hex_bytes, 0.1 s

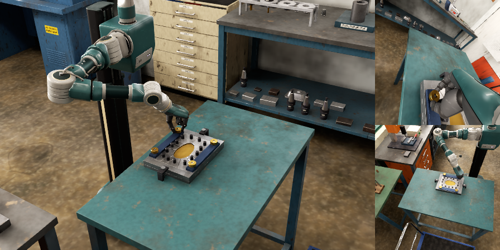R -62 936 1451, -1 100 0, 90 1 43, 10, tips 14 29 124, 15 65 126, 6 45 62, -11 43 56, -22 42 51. Base. Camera 993, -1 53 85, 100 3 0

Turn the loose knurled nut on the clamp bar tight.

7F97FC7FF8027FB80AFFF800800800800800800800800800800800800800800800800800800
